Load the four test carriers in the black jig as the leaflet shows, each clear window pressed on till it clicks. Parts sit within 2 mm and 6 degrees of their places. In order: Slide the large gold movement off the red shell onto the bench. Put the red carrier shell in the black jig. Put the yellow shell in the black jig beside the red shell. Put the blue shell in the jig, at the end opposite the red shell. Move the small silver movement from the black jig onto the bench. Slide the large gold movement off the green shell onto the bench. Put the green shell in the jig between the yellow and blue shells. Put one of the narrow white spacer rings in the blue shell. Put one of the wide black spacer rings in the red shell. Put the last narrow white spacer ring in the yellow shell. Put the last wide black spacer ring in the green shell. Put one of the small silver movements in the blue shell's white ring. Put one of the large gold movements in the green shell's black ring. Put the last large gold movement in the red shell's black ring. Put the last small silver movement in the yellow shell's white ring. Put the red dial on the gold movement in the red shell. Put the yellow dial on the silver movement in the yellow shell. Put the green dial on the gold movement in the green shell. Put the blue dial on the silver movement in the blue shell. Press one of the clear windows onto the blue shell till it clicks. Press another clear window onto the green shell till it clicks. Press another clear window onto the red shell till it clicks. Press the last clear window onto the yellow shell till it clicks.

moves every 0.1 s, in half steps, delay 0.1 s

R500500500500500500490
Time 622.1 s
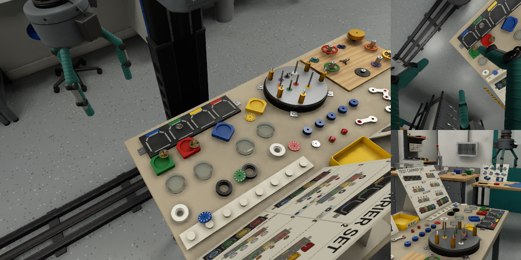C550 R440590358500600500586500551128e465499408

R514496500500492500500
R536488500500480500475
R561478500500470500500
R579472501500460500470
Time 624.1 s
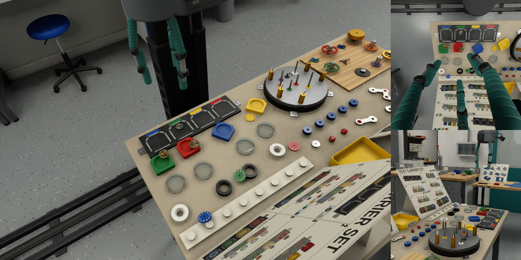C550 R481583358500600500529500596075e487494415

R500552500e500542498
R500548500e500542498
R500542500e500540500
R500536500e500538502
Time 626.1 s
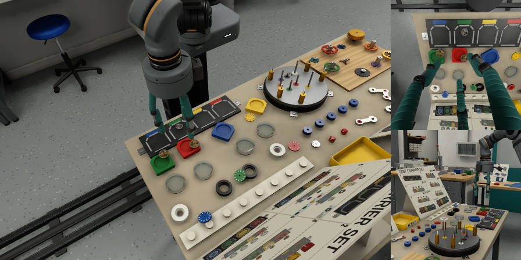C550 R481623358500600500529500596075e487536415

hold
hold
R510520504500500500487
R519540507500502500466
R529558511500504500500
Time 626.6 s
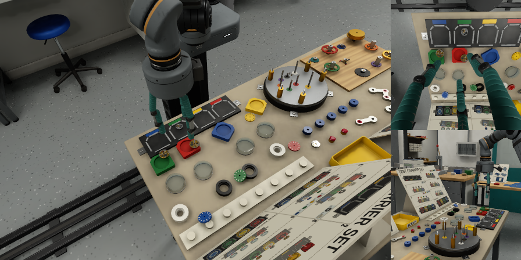C550 R482624358500600500529500596074e488536415

R533566511500504500468
R529562509
R521546508500502500500
R512524504498502500500
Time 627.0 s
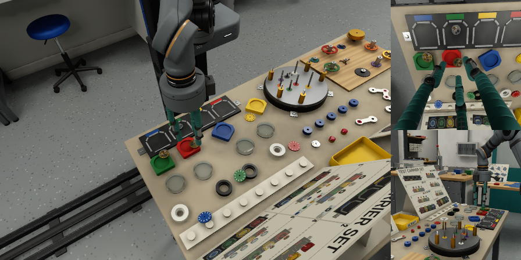C550 R488638361500600501531499595044e491537412

hold
hold
hold
R498514500500504500500
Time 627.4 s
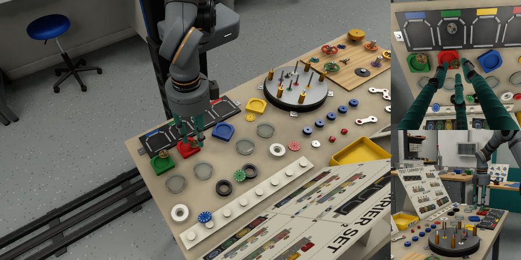C550 R489641361500600500532500595037e492538412

R498524500500508500500
R498524502
R498516500
R500510500
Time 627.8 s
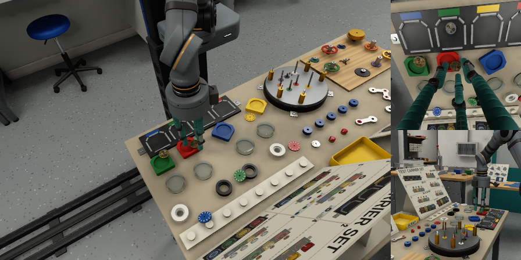C550 R489645361500600500535500594037e492539410

R500504500500500500488
R500500500500496500500
R500500500500494500500
R500500500500494500500
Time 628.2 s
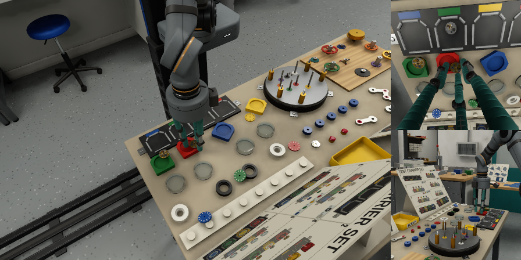C550 R489646361500600500534500594031e492539410

hold
hold
R504490499500502500495
R515480496
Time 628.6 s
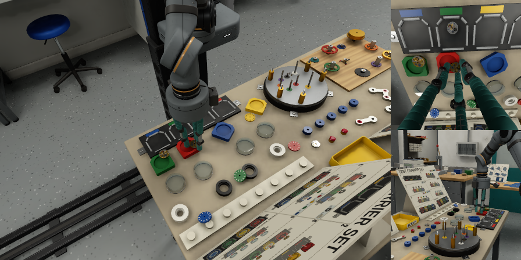C550 R489646361500600500532500595029e492539410

R544482489
R572494482
R568514483
R545526487
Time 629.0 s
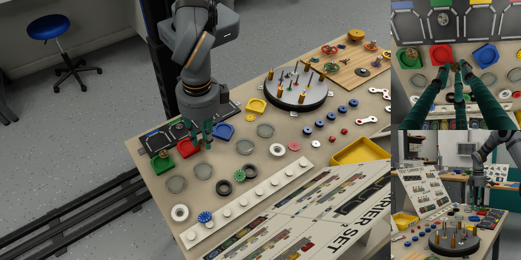C550 R498643359500600500533500595028e497540409

R519518493
R504506499
hold
hold
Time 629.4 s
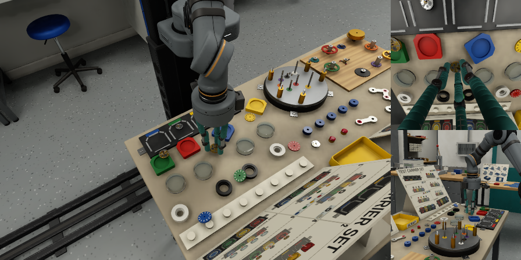C550 R504646357500600500533500595028e501542407

R500504500
R500510500
R500514500
R500512500
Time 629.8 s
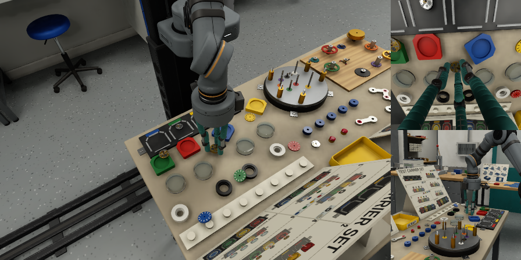C550 R504647357500600500533500595028e501542407

R500506500
R500502500
hold
hold
R500500500500500500510
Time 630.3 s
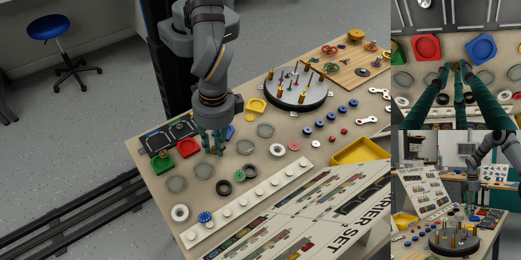C550 R504649357500600500533500595028e501543406

R500500500500498500508
hold
hold
R500494500
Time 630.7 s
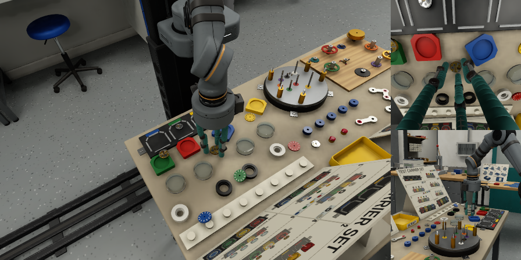C550 R504649357500600500532500595037e501543406

R498482500
R483470503
R458464507
R435470514500506500521
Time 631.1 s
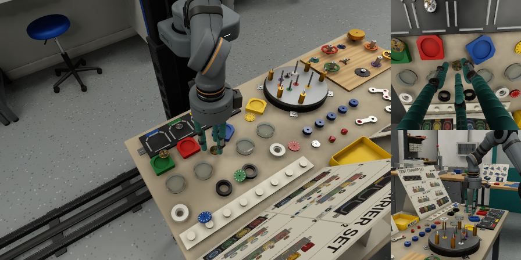C550 R501644358500600500532500595037e500541408

R424484516502516500500
R429500515502522500531
R443510511500522500500
R466510507500518500500
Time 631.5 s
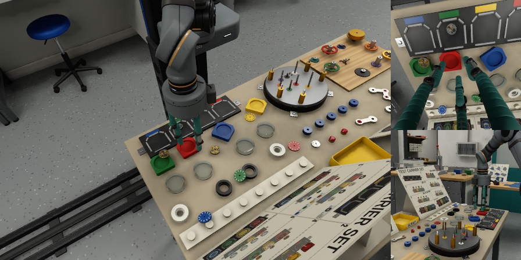C550 R486642361500600500543500590055e491538411

R485504504
hold
hold
hold
R500514498500502500500
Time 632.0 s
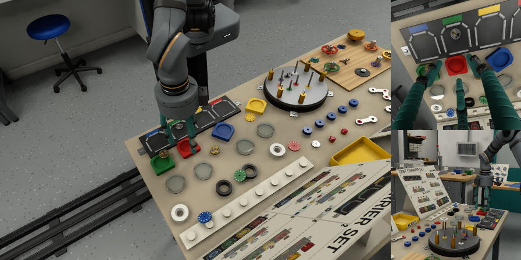C550 R483643361500600500548500588068e489538411

R500524498502506500500
R500524498
R500518498
R500510502
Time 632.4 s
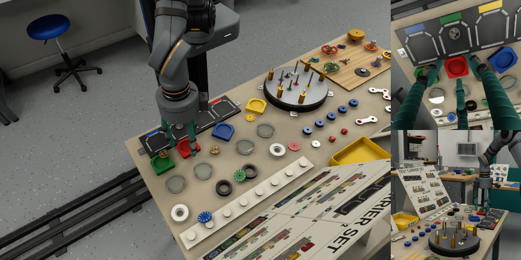C550 R483647361500600501550499586068e489540408

R500502502498500500491
R500500500498496500500
R502500500500492500500
hold
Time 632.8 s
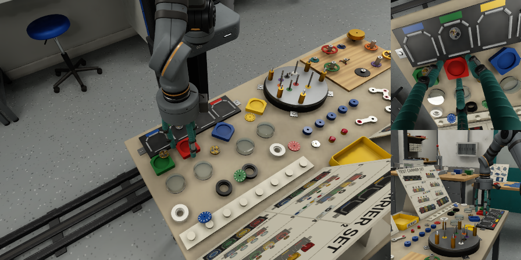C550 R483648361500600500549500587063e489540408

hold
R500502500500500500495
hold
R500498500
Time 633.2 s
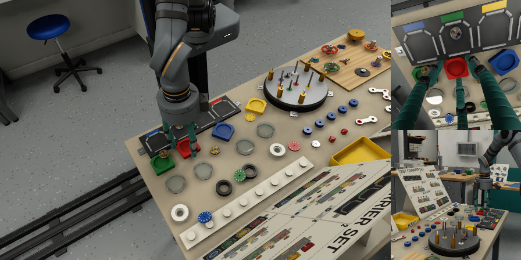C550 R483648361500600500547500588063e489540408

R500486502
R505472507
R523464530
R543468556
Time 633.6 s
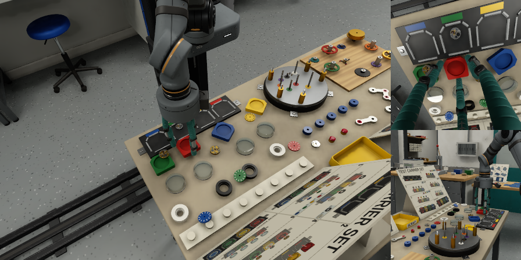C550 R484645361500600500547500588063e489539410

R555480572
R560494577
R560500577
R560502577
